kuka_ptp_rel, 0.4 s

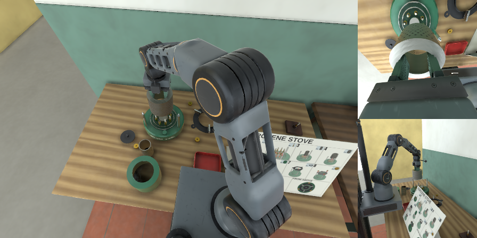R joints -41 30 90 0 60 38, 434 327 297, 0 -1 -100, 7 -100 1, 43. Torso joints 587. Base. Head 9 58. Camera 8 178 820, 52 8 -85, 16 -99 0

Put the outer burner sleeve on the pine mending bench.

PTP_REL {A1 -4.58, A2 -9.74, A3 21.29, A4 -0.06, A5 -11.66, A6 10.02}
GRIP(45.9)
